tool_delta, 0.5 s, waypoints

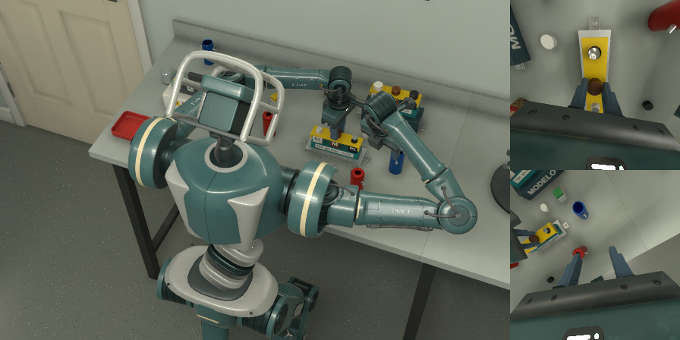R 278 1345 1170, 19 96 21, 73 0 -68, 51. L 172 1486 1365, 1 100 1, -61 1 -80, 26. Base. Camera 2424, -4 77 64, 100 5 0

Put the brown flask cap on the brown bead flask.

R500500500 L499501502499499626495 B500500500
